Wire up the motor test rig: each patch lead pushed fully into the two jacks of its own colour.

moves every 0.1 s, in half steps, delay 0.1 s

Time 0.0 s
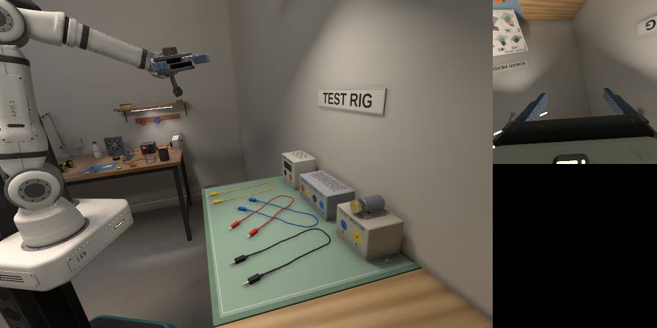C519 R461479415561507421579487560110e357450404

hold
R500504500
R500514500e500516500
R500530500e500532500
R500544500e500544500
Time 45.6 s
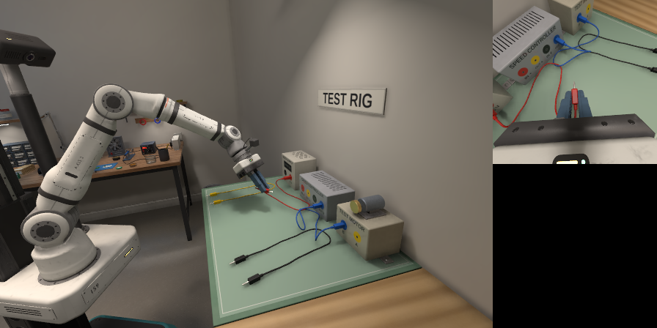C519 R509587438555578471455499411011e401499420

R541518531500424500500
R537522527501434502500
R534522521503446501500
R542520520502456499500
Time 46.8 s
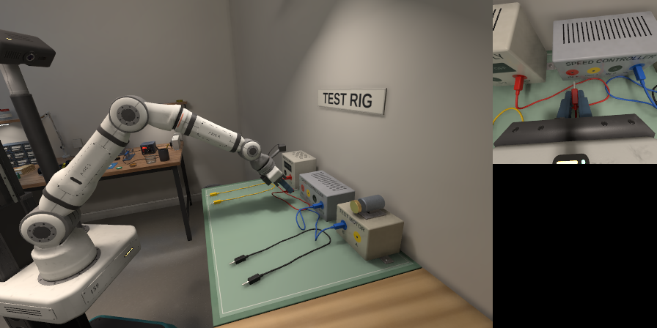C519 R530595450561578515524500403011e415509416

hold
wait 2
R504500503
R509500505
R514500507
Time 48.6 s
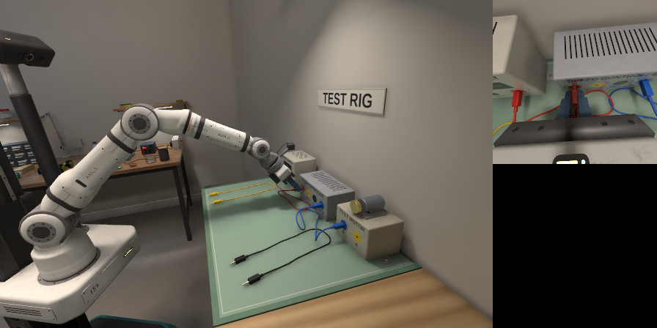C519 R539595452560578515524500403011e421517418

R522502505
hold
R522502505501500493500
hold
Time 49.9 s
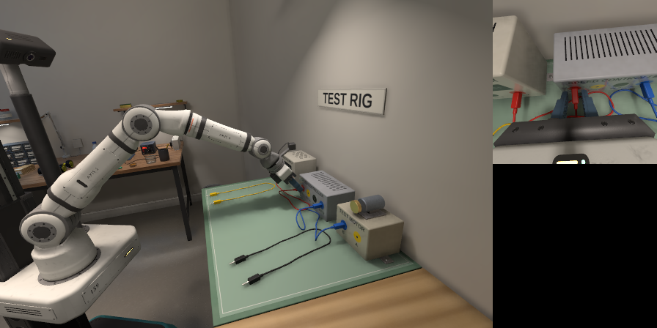C519 R539595452560578515524500403028e421516418

hold
hold
R493492499
R485482496
R472464487502502499500
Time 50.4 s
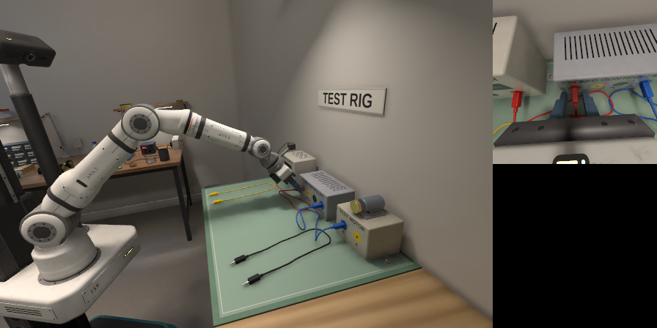C519 R538594452560578515524500403028e419515418

R460454477500508500500
R451450457500526500500
R448458441500548500500
R454472431500564500500
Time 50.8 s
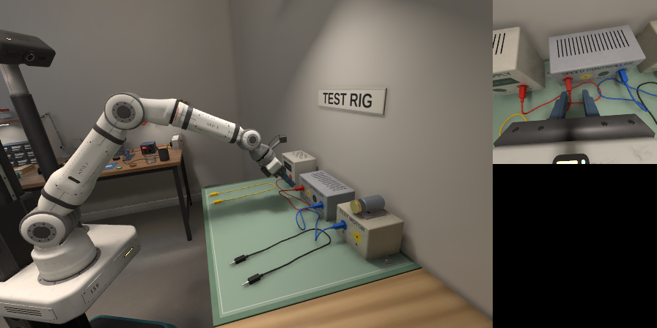C519 R528585444562578504506500400028e410505415

R463486431500572500500
R468496431498576501500
R467496429498580501500
R465498430500582500500
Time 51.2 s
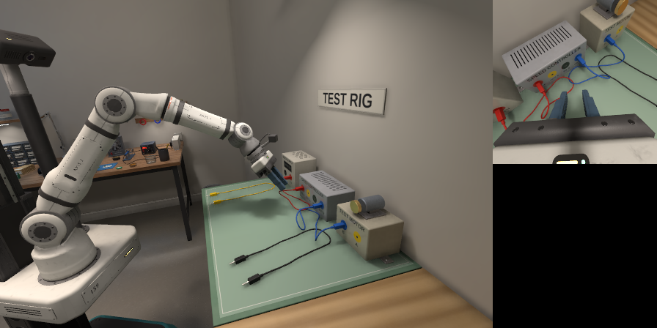C519 R521583429556578472455500411028e407503417

R463500431500582500500
R461502432498580501500
R460504433498580501500
R459504436500580500500
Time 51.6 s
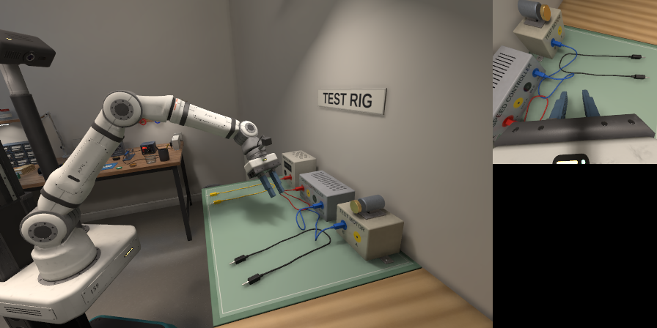C519 R513583415532578446414500450028e412507418

R458504438500580500500
R456504439501580502500
R457506441501580502500
R457508443498580501500
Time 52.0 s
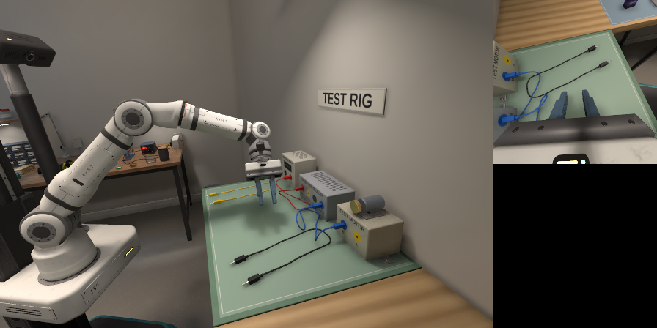C519 R505584402497579439400500505028e420514415

R458510444498580501500
R457512447500578500500
R457512447500578500500
R457516447500576500500
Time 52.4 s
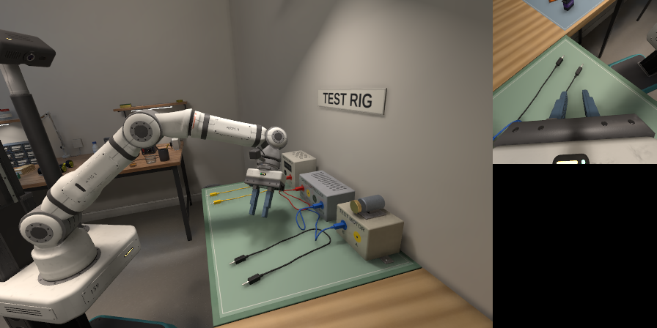C519 R496586391464579450419500558028e427521407

R458522444500574500500
R459524442500558500500
R465524444500538500500
R474518459500518500500
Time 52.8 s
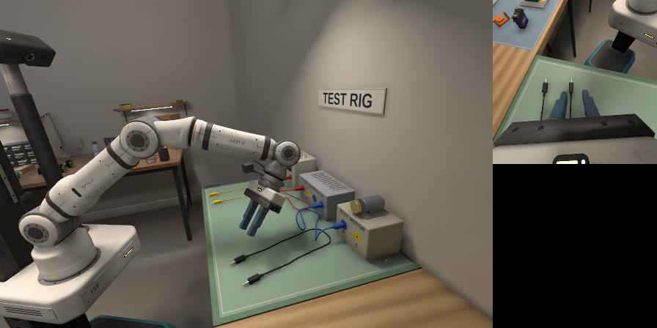C519 R488591379447579469449500586028e429523397

R485512474
R495506489500500500500
R497504495
hold
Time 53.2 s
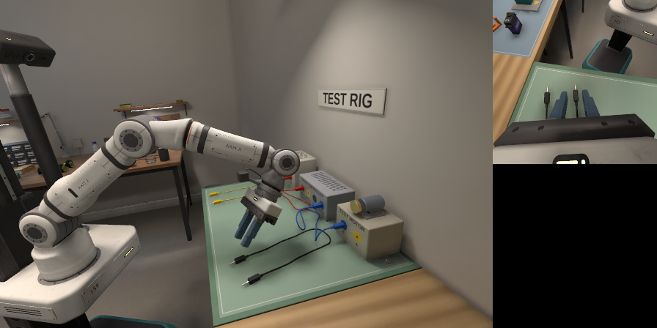C519 R486593376446579470452500588028e429522394

R497500499
hold
hold
hold
R500504500
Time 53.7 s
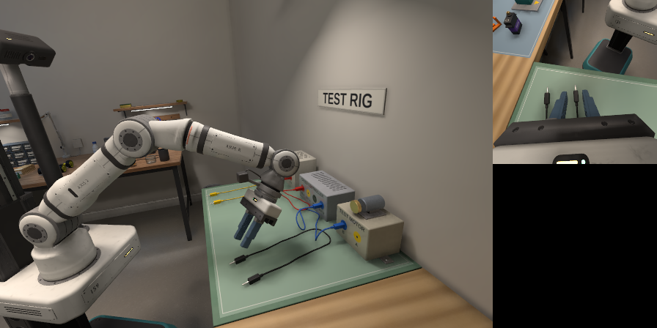C519 R486593376446579470452500588028e428522394

R497514499
R495528498
R492538497
R492544497
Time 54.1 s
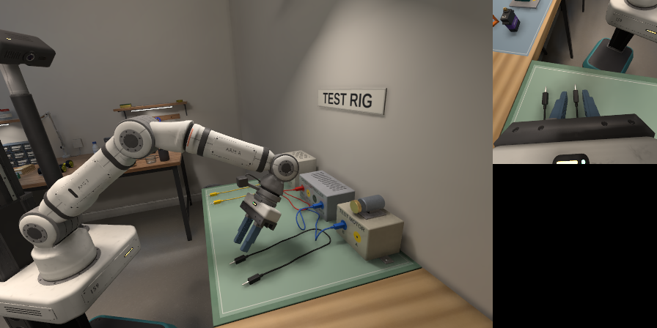C519 R485598375446578470452500588028e429523394

R492544497
R495534498
R497520499
R497508499
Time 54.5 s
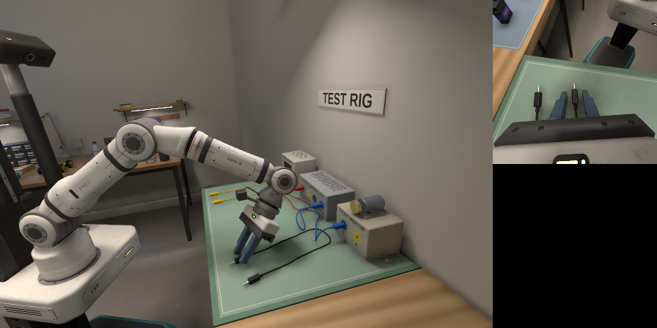C519 R484605375446579470452500588028e430524394

hold
hold
R500500500500500500472
hold
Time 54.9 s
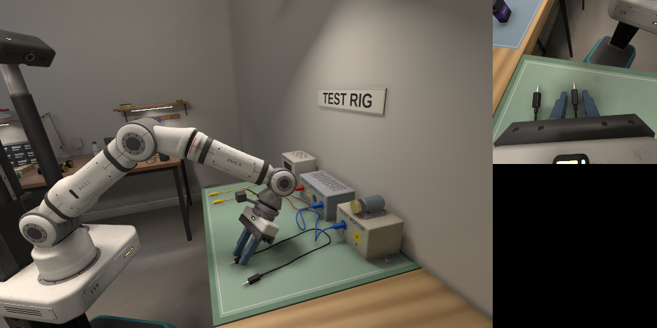C519 R484605375446579470452500588028e430524394

hold
R500498500
hold
hold
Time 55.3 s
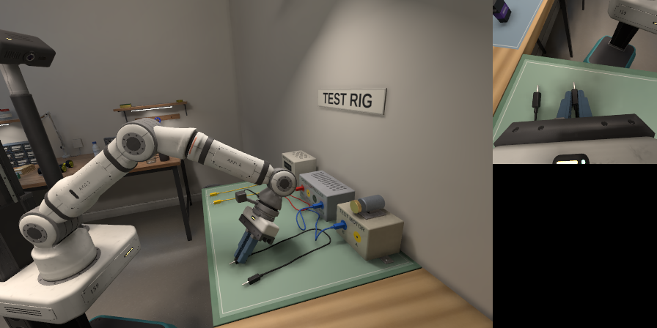C519 R484605375446579470452500588011e430524394

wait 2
R501488502
R502472504500498500500
R509448509500484500500
R517432516500464500500
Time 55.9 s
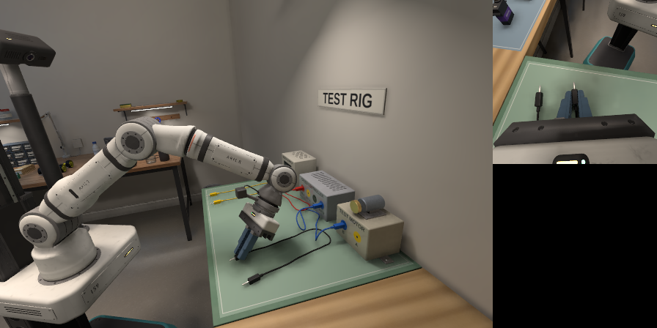C519 R485600375447579468448500585011e429522395

R525434526500444500500
R530448530500430500500
R534466535498422501500
R538476538498420501500
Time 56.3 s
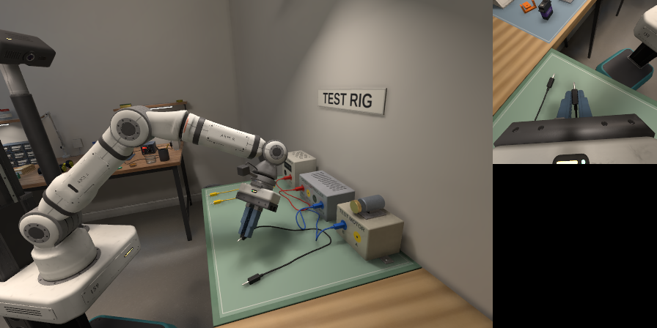C519 R490589381467578447415500553011e422514403

R541484540500420500500
R541488540500422500500
R540492543500422500500
R542494547500422500500
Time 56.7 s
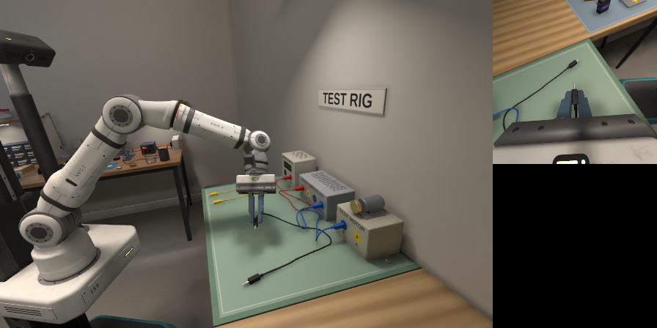C519 R499586390500578437400500499011e414507409

R541496549502420499500
R541498549502420499500
R540500552500422500500
R540502552500422500500
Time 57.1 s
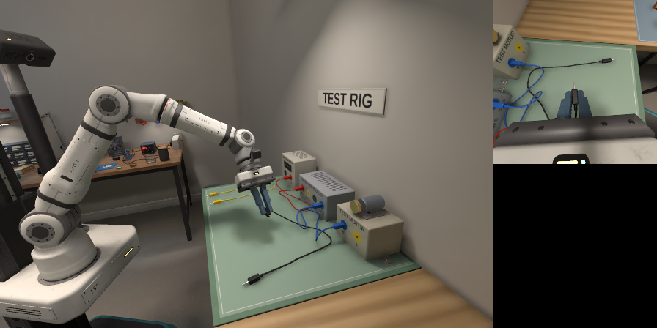C519 R507586400534578448417499445011e406501411

R539504555502422499500
R538504553502420499500
R540508552502420499500
R539512550500424500500
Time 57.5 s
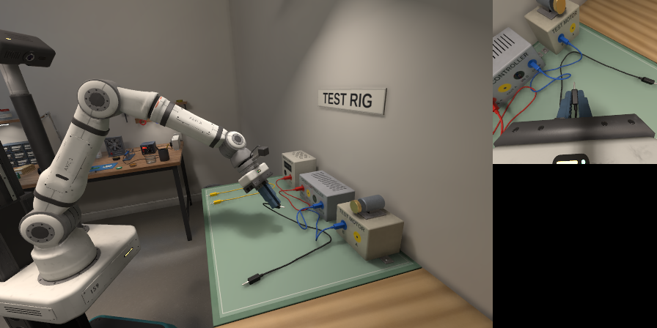C519 R515587412557578475460500408011e402497408

R533514542500434500500
R528514536500444500500
R527516529502450499500
R530520530500454500500
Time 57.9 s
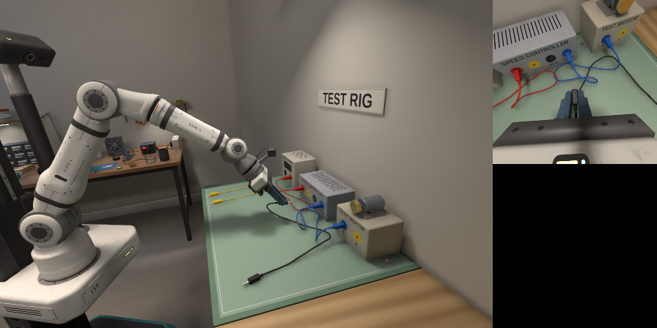C519 R522590420563578501501500400011e405499406

R540522530500462500500
R557522533500470500500
R559518527500480500500
R546510518
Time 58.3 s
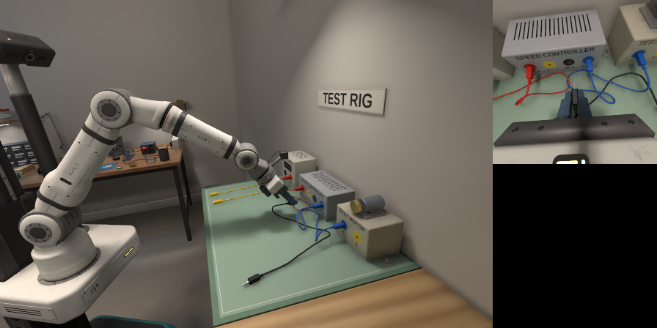C519 R532595426561578514523500403011e415507405

R526500508
R512498503
R507500501
hold
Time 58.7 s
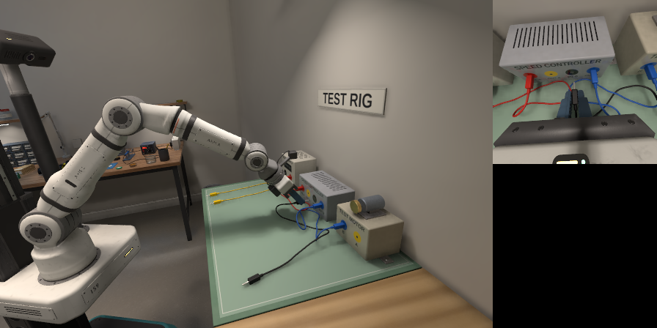C519 R536595427561578515524500403011e417510406

hold
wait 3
R504498503
R509498505
R514500507
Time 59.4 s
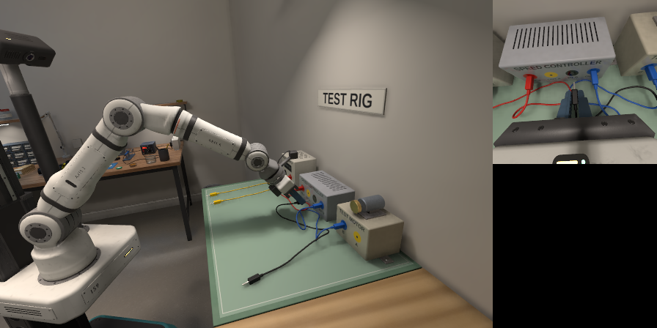C519 R537595428561578515524500403011e418510406

R518500509
R517498508
R516498506
R513500505
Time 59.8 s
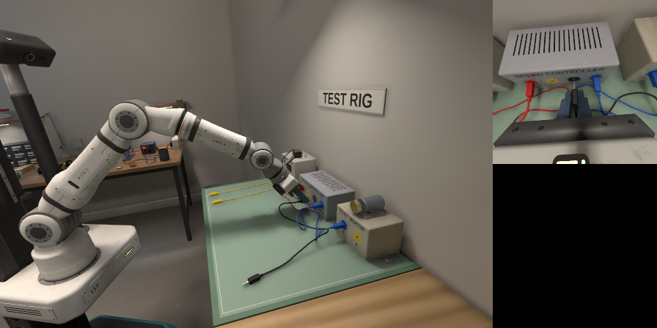C519 R540595429561578515524500403011e420513407

R513500505
R512498503
R512498503
R515498504501500497500
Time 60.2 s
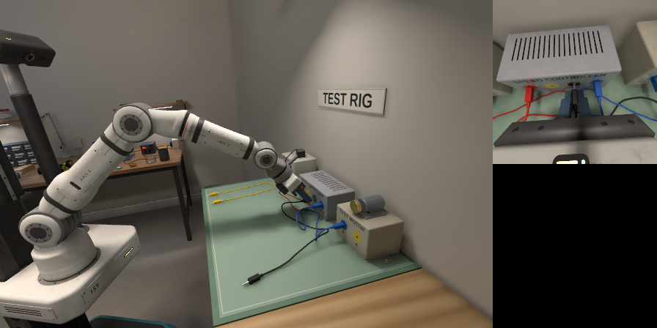C519 R543595430560578515524500403011e422515407

R518500505
R518500505502500495500
R520500504
R523500507502500495500
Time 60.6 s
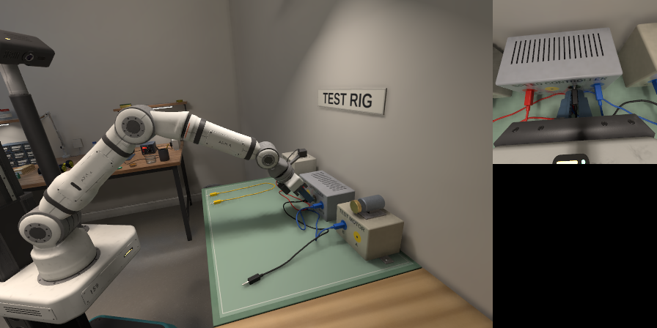C519 R544595430561578515524500403011e423516408

R526500508501500493500
R523500507
hold
hold
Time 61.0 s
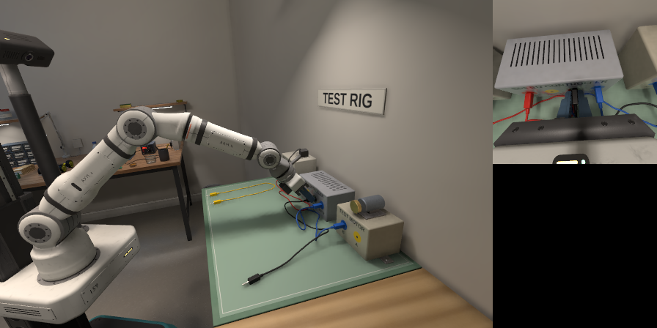C519 R545595430561578515524500403011e424517408

R512498503501500497500
R505498502500500500500
R500498500
R498498501501500497517
R497498499
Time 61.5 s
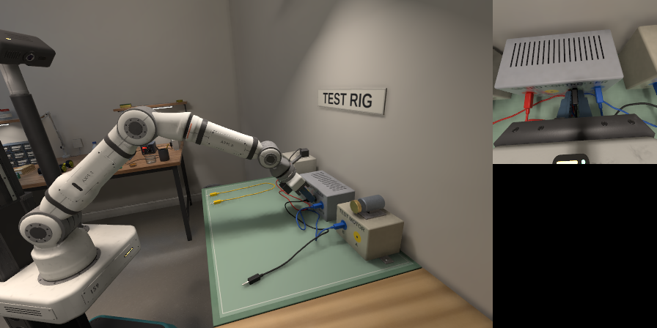C519 R545595430560578515524500403011e424517408

hold
hold
hold
hold
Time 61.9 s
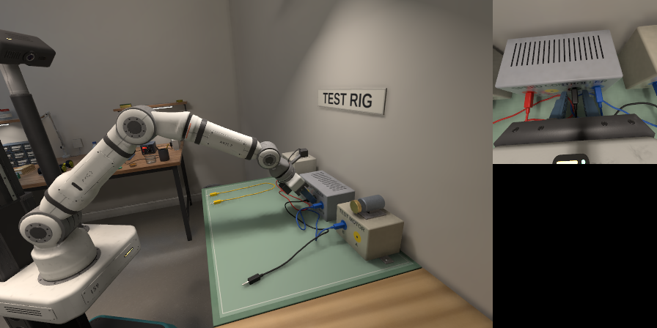C519 R545595430561578515524500403028e423516408

R491490500
R479476499500498500500
R456456501500492500500
R437446503500480500500
R431454513498462501500
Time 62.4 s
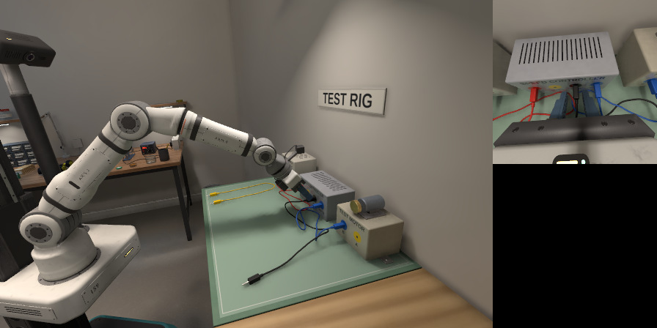C519 R539589430560578518528500404028e416508406

R432468521499446503500
R438484529499434503500
R440490533501424502500
R438496533501420502500
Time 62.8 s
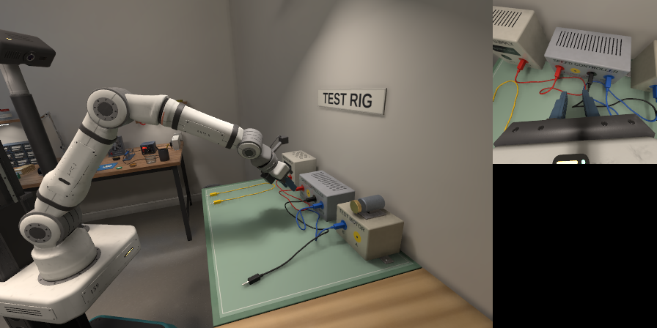C519 R525583435549578539563499422028e411503402

R438500532501420502500
R436500533500420500500
R437502530501420502500
R437502525501420502500
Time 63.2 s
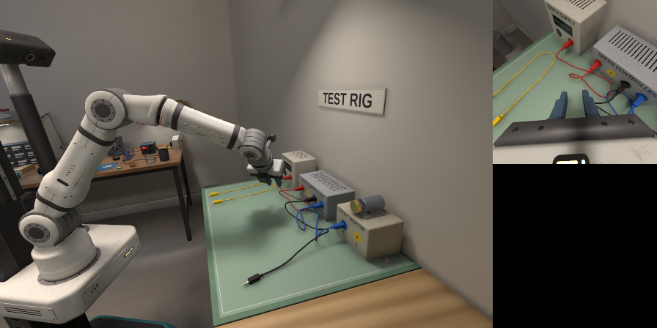C519 R512582441520578559595499469028e414506400

R436504524499420503500
R434502524498420501500
R433504523500420500500
R434504520501420502500
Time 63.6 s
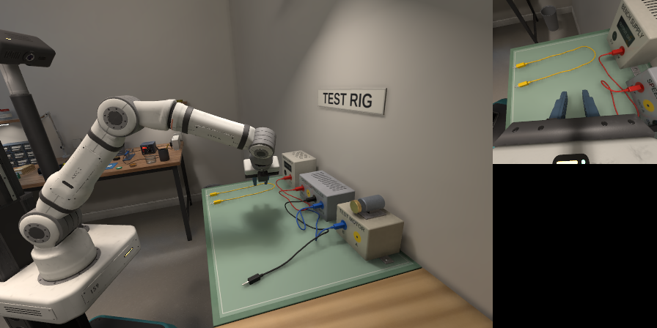C519 R499582446485579560597499525028e419511403

R438506518499420503500
R440506517498420501500
R439506516500422500500
R441508515500422500500
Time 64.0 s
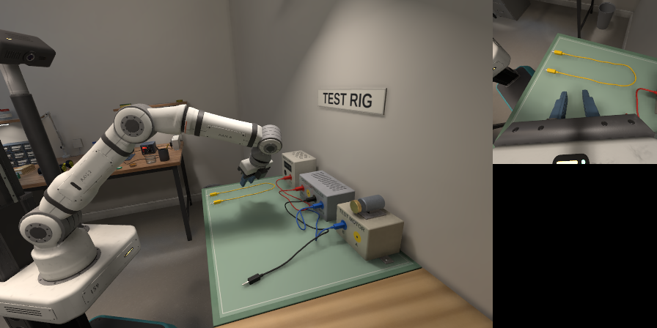C519 R485584450455579542568500574028e423517410

R442512514500422500500
R442514514500420500500
R442514512500420500500
R437520516498428501500
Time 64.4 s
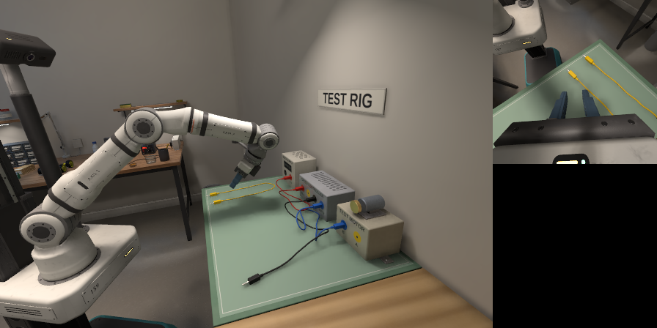C519 R473586452440579511517500598028e422519420

R433528523498440501500
R443526520500460500500
R462518513
R481510507500496500500
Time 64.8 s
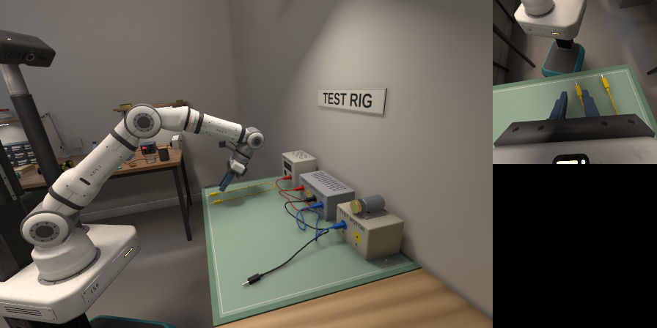C519 R461591456440579488480500598028e416515427

R491504504
R495502504
hold
hold
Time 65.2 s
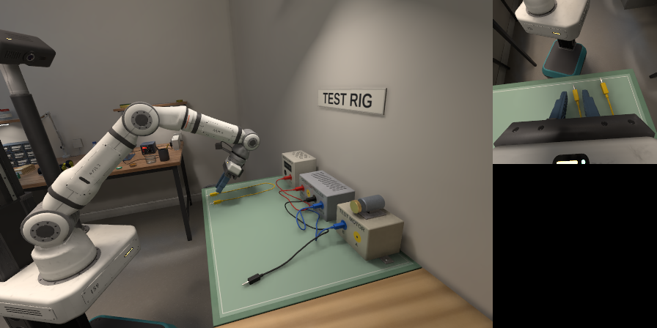C519 R459592457440579487480500598028e416514428

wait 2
R498506501500500500503
R497514499500500500504
R493528499
R492538497
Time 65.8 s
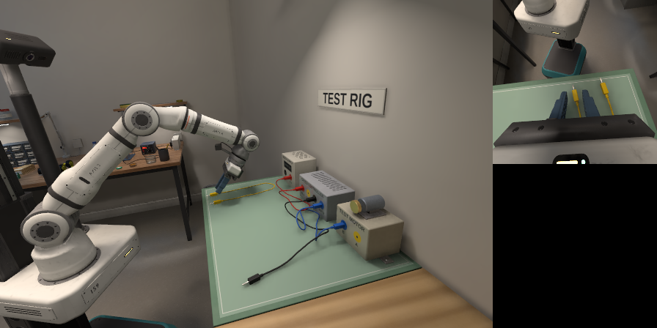C519 R459594457440579487480500598032e416515428

R491544500
R493544499
R495534498
R496522497
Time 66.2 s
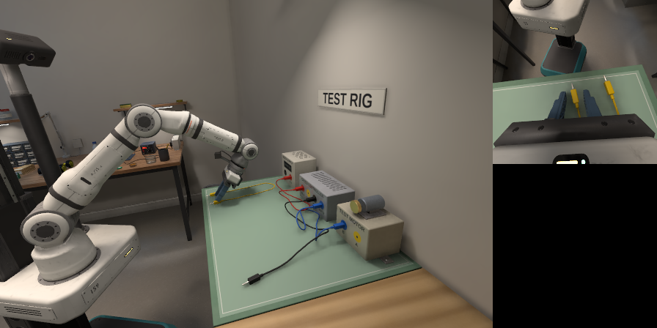C519 R457603457440579487480500598032e417517429

hold
hold
hold
R500500500500500500468
hold
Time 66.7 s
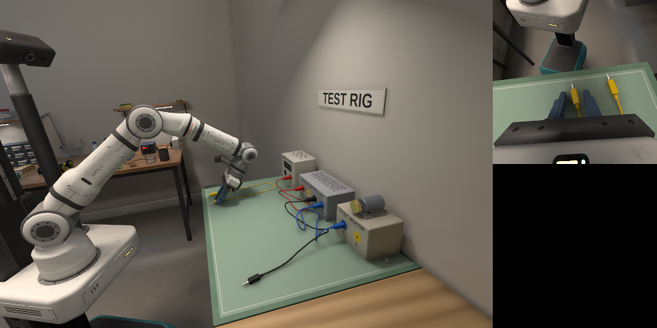C519 R457605457440579487480500598032e417517429

hold
hold
hold
hold
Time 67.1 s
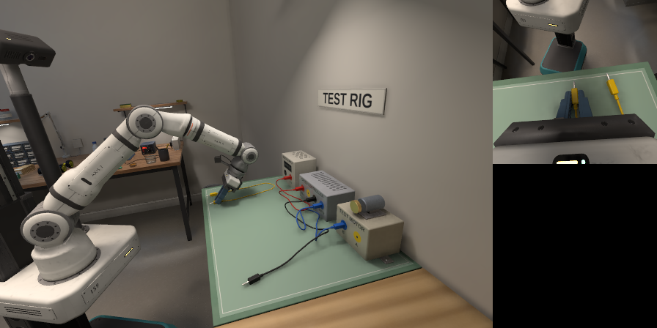C519 R457605457440579487480500598012e417517429

hold
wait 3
R500488500
R502476499500502500500
R510454498502510499500
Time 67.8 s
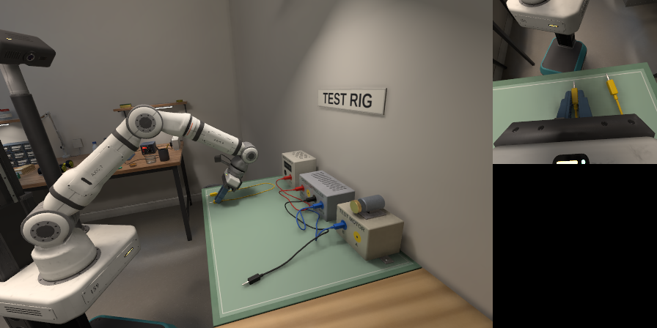C519 R457603457440579488480500598011e417516428

R517440494500524500500
R529438491500546500500
R538448491500566500500
R546462489500576500500
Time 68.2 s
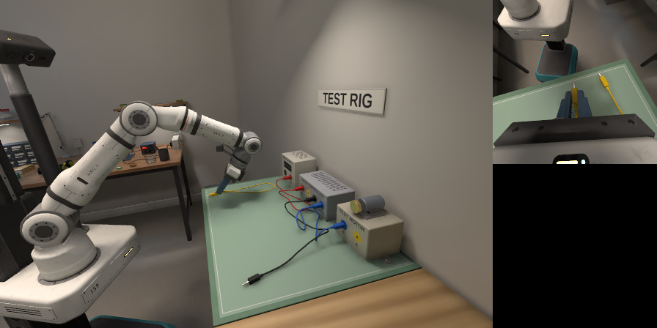C519 R463592455439579506510500599011e417513421

R548474489500578500500
R550484490501578502500
R552488489500578500500
R554490488500578500500
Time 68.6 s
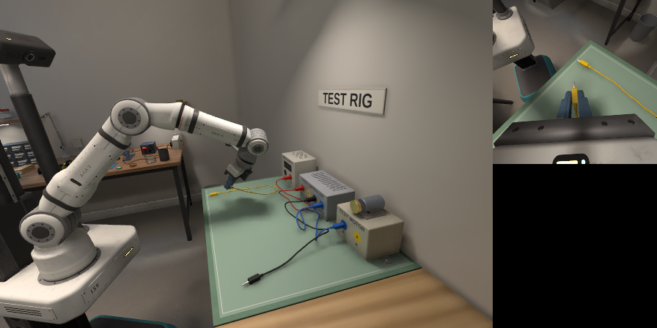C519 R473587453451579538562501579011e417510412

R555492485502580499500
R557496484502580499500
R558496482499578498500
R560498483499578498500
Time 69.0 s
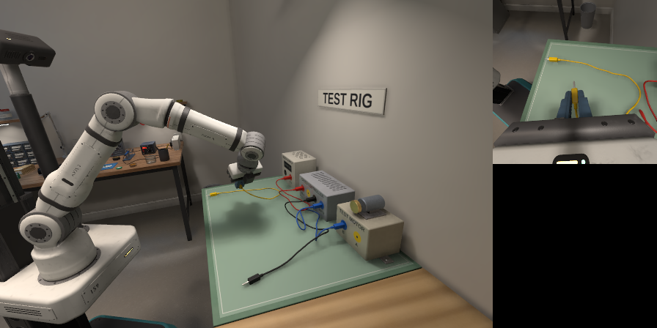C519 R485586450479578559594500533011e412505404

R561500480500578500500
R560500478500578500500
R560500476499578498500
R560504476499580498500
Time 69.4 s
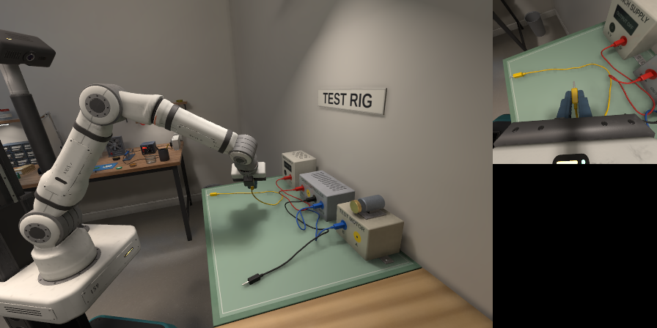C519 R498586446514578561597501477011e407500402

R560506476499580498500
R560508476499578498500
R557508475499576498500
R552514478499570498500
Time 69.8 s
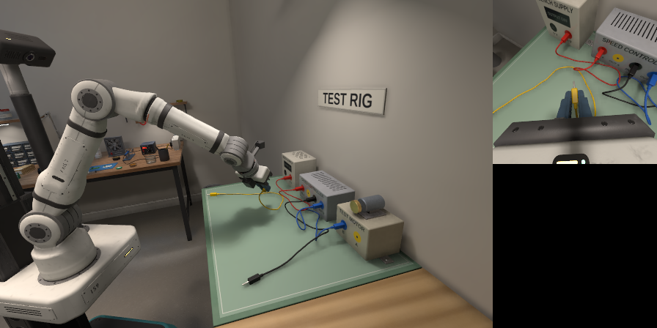C519 R510588441544578544570501428011e404498404

R549518481499564498500
R549520486500558500500
R550522490500550500500
R557522495499538498500
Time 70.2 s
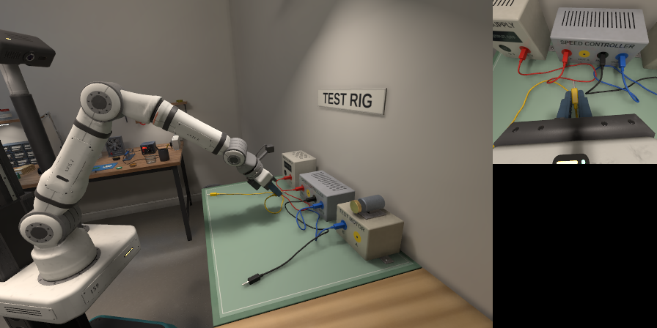C519 R520592437558578522535500406011e407501408

R567518502499524498500
R560512505502512499500
R540506505
R520500504
